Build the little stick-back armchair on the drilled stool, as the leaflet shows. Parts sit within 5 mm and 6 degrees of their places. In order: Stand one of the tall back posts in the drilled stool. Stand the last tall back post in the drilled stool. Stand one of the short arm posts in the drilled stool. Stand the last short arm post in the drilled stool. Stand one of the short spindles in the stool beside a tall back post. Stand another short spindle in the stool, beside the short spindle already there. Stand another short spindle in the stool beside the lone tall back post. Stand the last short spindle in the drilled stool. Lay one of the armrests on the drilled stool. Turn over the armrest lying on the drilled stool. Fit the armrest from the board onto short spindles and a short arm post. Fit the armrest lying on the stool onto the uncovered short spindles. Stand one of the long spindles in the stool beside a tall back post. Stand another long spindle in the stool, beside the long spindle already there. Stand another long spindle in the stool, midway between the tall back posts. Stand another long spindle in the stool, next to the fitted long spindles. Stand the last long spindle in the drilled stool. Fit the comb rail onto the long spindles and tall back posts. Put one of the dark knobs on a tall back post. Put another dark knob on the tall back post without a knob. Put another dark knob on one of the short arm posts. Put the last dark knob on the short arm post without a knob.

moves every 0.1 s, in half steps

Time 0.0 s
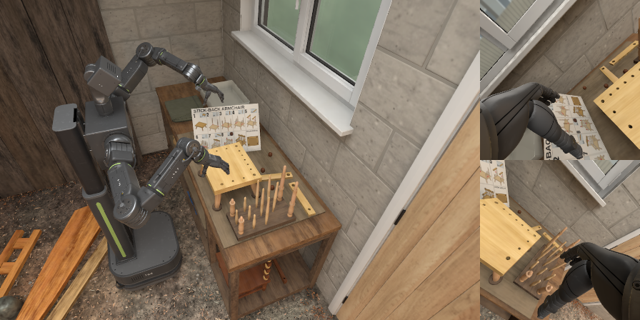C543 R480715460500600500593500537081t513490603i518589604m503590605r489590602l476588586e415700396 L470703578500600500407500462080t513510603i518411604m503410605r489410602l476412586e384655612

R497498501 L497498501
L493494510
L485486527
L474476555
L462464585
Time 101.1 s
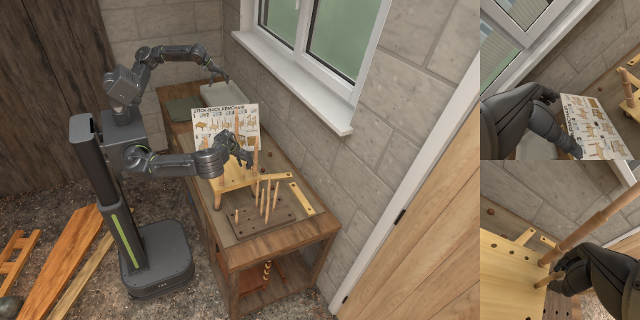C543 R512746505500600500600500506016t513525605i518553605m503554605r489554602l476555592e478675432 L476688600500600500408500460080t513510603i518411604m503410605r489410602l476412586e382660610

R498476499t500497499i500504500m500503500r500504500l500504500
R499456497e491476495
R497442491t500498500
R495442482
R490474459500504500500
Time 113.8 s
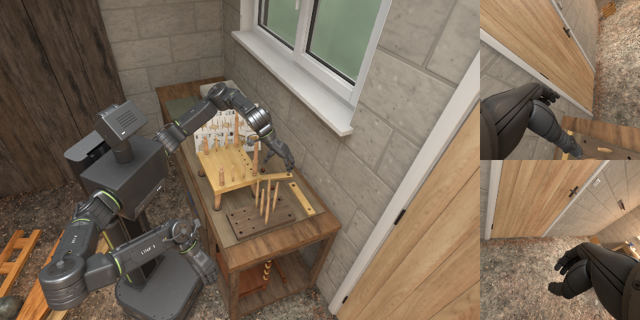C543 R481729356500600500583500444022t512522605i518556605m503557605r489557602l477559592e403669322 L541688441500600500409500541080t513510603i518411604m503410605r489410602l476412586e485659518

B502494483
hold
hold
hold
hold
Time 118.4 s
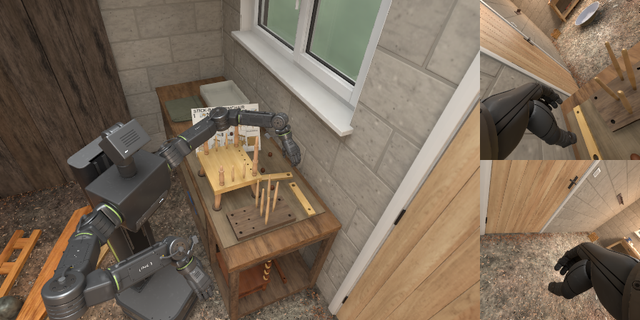C543 R478745353500600500581500441022t512522605i518556605m503557605r489557602l477559592e400686320 L565737504509599510448496585055t512495605i518426605m503426605r490426602l477424591e480702538

L513596597505518497500
L515596599505518497500
L515596597505518497500e522522478
L511598596505518497500e531526468
L506600592506518496500e537540463
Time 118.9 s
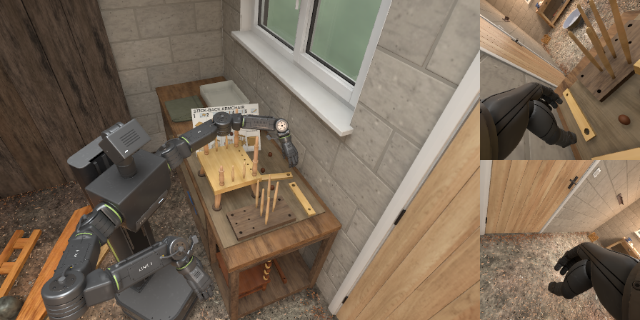C543 R478745353500600500581500441022t512522605i518556605m503557605r489557602l477559592e400685320 L569758525511599511460494591055t512495605i518426605m503426605r490426602l477424591e484709536

L492606584506520496500
L475612572506522496500
L454616559507522498500
L440614544507522498500
L433608533505520497500
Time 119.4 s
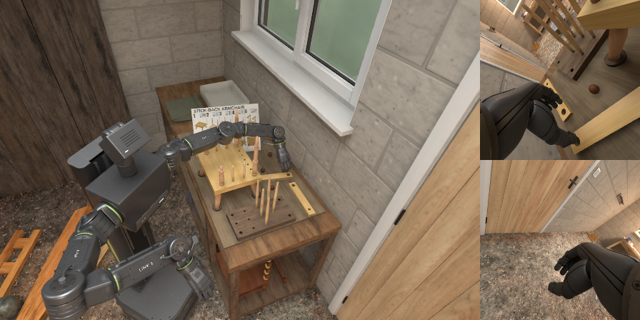C543 R478745353500600500581500441022t512522605i518556605m503557605r489557602l477559592e400685320 L564782540515598513474491596055t512495605i518426605m503426605r490426602l477424591e486720534

L433600525504520499500
L449582515503514499500
L468562507e495532503
L487536502e499526496
Le499520496
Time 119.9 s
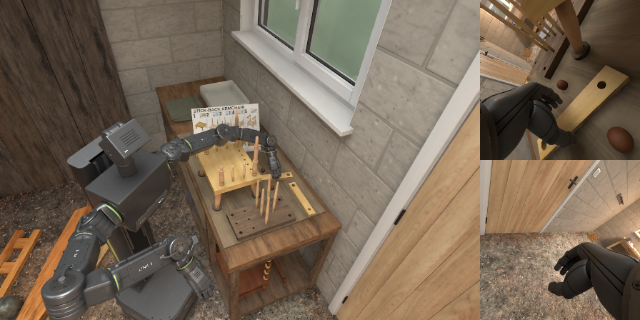C543 R478745353500600500581500441022t512522605i518556605m503557605r489557602l477559592e400685320 L555799543517598513483490598055t512495605i518426605m503426605r490426602l477424591e482726537

hold
hold
hold
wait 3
L497496497
L497496495
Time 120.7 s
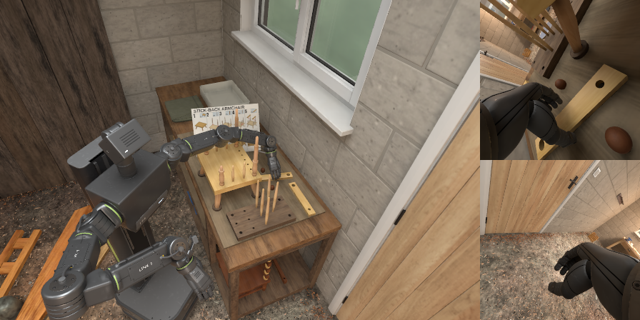C543 R478745353500600500581500441022t512522605i518556605m503557605r489557602l477559592e400685320 L555800543517598513483490598055t512495605i518426605m503426605r490426602l477424591e482727537

hold
hold
hold
L496506499
L495516496500502500500
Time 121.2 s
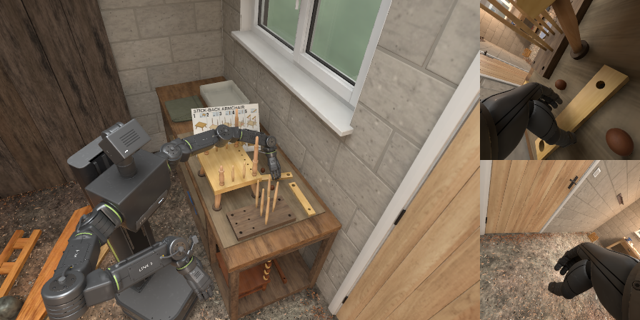C543 R478745353500600500581500441022t512522605i518556605m503557605r489557602l477559592e400685320 L555800543517598513483490598055t512495605i518426605m503426605r490426602l477424591e482727537

L495522496
L495524496
L496516499
hold
hold
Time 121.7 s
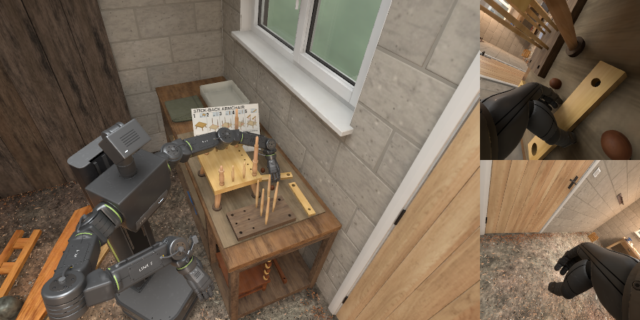C543 R478745353500600500581500441022t512522605i518556605m503557605r489557602l477559592e400685320 L554804542517598513484490598055t512495605i518426605m503426605r490426602l477424591e483730535

Lt500498500i500503500m500503500r500503500l500503500
Lt500496500i500505500m500505500r500505500l500505500
Li500505500m500505500r500505500l500505500
Lt500496500i500505500m500505500r500505500l500505500
Lt500497500i500505500m500505500r500505500l500505500
Lt500496500i500505500m500505500r500505500l500505500
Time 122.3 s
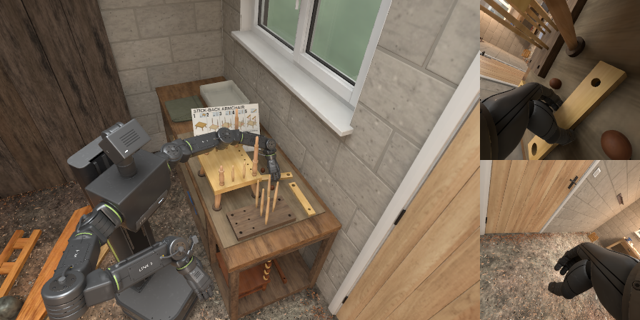C543 R478745353500600500581500441022t512522605i518556605m503557605r489557602l477559592e400685320 L554804543517598513484490598045t512490605i518433605m503433605r490432602l477431592e483730535

Lt500496500i500505500m500505500r500505500l500505500
Lt500496500i500505500m500505500r500505500l500505500
Lt501500500i500501500m500505500r500505500l500505500
Lt501495499i500502499m500500499r500505500
Lt501486498i500506499m500501499
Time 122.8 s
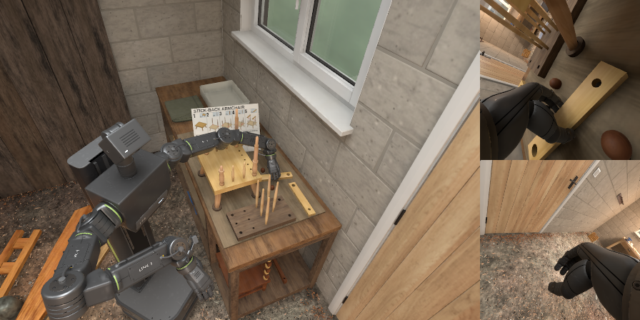C543 R478745353500600500581500441022t512522605i518556605m503557605r489557602l477559592e400685320 L554804543517598513484490598038t513489605i518438605m503438605r490440602l477440592e483730535

Lt501477495i500510498m500503499
L498494499i500510498m500505499r500503499
L499478497t501478495i500513498m500506499r500504499l500502500
L504458495m500507498
L527440481500498500500t500479495i499513497
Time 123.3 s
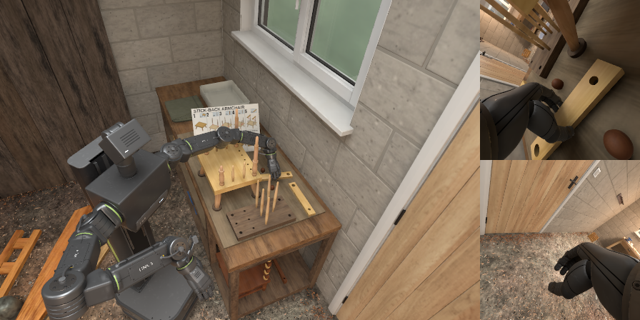C543 R478745353500600500581500441022t512522605i518556605m503557605r489557602l477559592e400685320 L555802542517598513484490598035t513485604i518438606m503438605r489442602l477441592e482728537

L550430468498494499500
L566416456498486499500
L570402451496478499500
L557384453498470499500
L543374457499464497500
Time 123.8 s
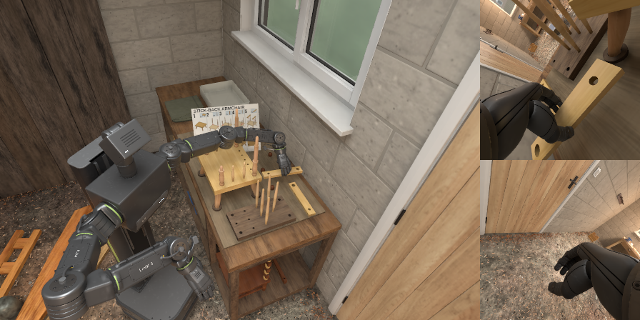C543 R479745353500600500581500441022t512522605i518556605m503557605r489557602l477559592e400685320 L567784534515598513473491596035t513486604i517438605m503438605r489442602l477442592e488723531

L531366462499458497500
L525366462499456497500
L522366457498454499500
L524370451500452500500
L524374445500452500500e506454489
